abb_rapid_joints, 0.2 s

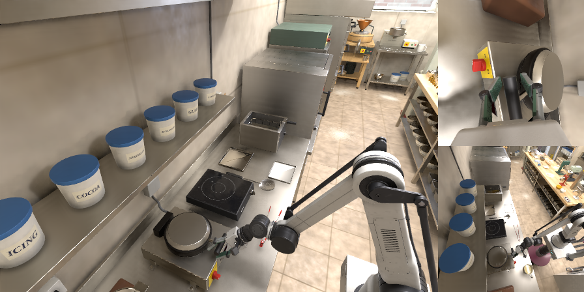R joints 1 27 154 26 50 72, 681 75 1016, 65 33 -68, 72 0 69, 45. Torso joints 383. Camera 407 601 1976, 36 -75 -56, -90 -43 0
MoveAbsJ [0.8,27.2,153.5,26.4,49.6,71.7], vmax, fine, tool0;
g_MoveTo 44.8;
Set_torso [382.9];

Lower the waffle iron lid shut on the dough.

MoveAbsJ [1.3,25.4,152.9,26.8,49.9,71.1], vmax, fine, tool0;
g_MoveTo 48.7;
